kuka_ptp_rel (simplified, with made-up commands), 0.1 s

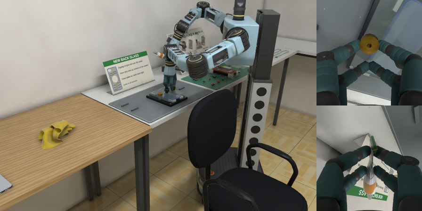R joints 117 53 -118 129 73 -60 -34, 466 -138 152, 44 16 -88, -40 92 -4, 0, tips 19 -4 129, 19 10 129, -19 13 129, -19 -11 130. L joints 67 44 -78 112 -107 92 145, 421 135 51, 0 0 -100, 20 98 0, 20, tips 19 18 130, 19 -18 131, -19 -5 126, -19 5 126. Torso joints 664. Base. Camera 301 1733 685, 11 -90 -43, -99 -12 0

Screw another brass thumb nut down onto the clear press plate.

L: PTP_REL {A1 0.48, A2 -0.35, A3 -0.62, A4 0.01, A5 0.14, A6 -0.22, A7 -7.19}
L: GRIP(4.7)
L: SET_thumb({thumb_x 0.0, thumb_y 0.9, thumb_z 1.2})
L: SET_index({index_x 0.0, index_y -1.2, index_z 1.4})
L: SET_middle({middle_x 0.0, middle_y -1.9, middle_z 1.6})
L: SET_ring({ring_x 0.0, ring_y 1.4, ring_z 1.6})
